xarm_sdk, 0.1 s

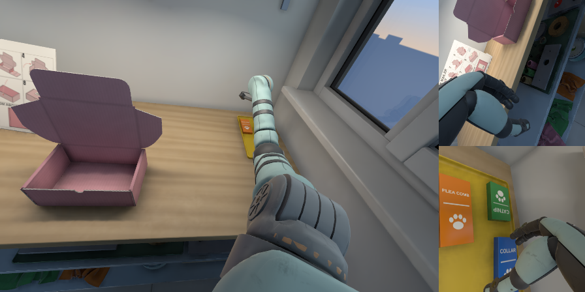R 249 -776 875, -17 23 -96, -34 -93 -17, 74, tips 12 -4 104, 18 83 105, 3 82 106. L 559 329 957, 24 6 -97, -28 96 -1, 27, tips 12 -20 105, 18 -60 105, 4 -60 105. Base. Head -59 37. Camera 138 -76 1316, 29 -69 -66, -84 -51 17
right.set_servo_cartesian([249.4, -776.4, 875.0, -170.2, 13.7, -17.8])
right.set_gripper_position(781)
right.move_thumb(12.4, -4.2, 104.3)
right.move_index(18.0, 82.6, 105.2)
right.move_middle(3.2, 82.5, 105.5)
left.set_servo_cartesian([559.5, 328.8, 956.8, -179.4, 14.1, -163.8])
left.set_gripper_position(289)
left.move_thumb(12.5, -19.6, 104.8)
left.move_index(17.9, -59.7, 105.5)
left.move_middle(3.5, -59.6, 105.2)
base.move(0.0, 0.0, 0.0)
head.move(-59.3, 36.6)

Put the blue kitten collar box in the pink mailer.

right.set_servo_cartesian([237.0, -775.8, 872.9, -173.4, 12.0, -27.0])
right.move_thumb(12.6, -4.0, 105.0)
right.move_index(17.9, 82.8, 105.6)
right.move_middle(3.3, 82.7, 105.5)
left.set_servo_cartesian([559.7, 329.1, 956.5, -179.4, 14.1, -163.8])
left.set_gripper_position(293)
left.move_thumb(12.8, -20.2, 105.0)
left.move_index(17.9, -60.0, 105.4)
left.move_middle(3.8, -60.0, 105.3)
base.move(0.1, 0.0, 0.0)
